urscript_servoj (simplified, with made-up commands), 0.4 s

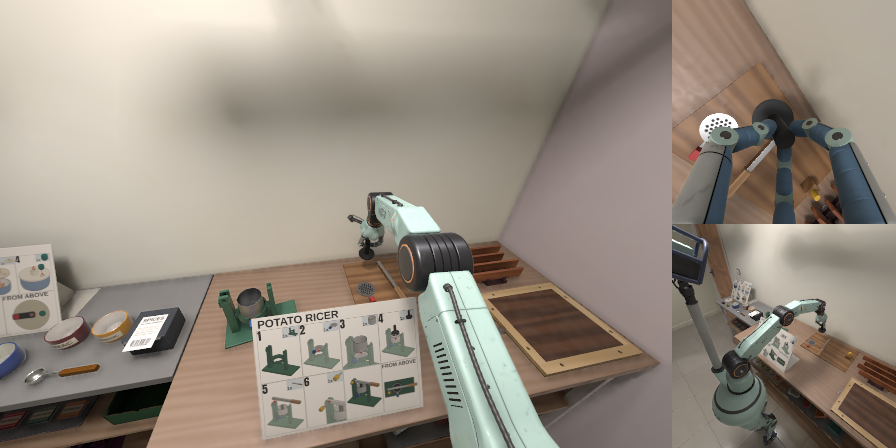R joints 5 55 46 1 51 60, 774 -60 176, 40 -3 -92, 39 -90 19, 18, tips 0 -18 146, 14 8 146, -14 9 146. Torso joints 316. Base. Camera 57 197 730, 84 -14 -53, -17 -99 0
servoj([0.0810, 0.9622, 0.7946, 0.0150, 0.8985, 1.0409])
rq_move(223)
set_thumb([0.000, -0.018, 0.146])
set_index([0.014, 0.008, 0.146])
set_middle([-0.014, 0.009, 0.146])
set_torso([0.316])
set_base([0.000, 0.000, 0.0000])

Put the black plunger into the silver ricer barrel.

servoj([0.0819, 0.9603, 0.7969, 0.0163, 0.8978, 1.0395])
rq_move(250)
set_thumb([0.000, -0.006, 0.140])
set_index([0.000, 0.000, 0.139])
set_middle([0.002, -0.001, 0.136])
set_base([0.000, 0.008, 0.0000])
